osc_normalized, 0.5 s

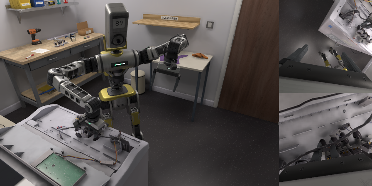R 497 -270 39, -19 -10 -98, -79 -58 21, 23. L 503 127 238, 7 -28 -96, -53 -82 20, 110. Base. Camera 1273 -297 726, -80 30 -52, 36 93 -2

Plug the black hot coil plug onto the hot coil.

[-0.021, 0.025, 0.027, 0.510, 0.220, -0.058, 0.72, 0.000, 0.000, 0.000, 0.000, 0.000, 0.000, -1.00, 0.000, 0.000, 0.000]
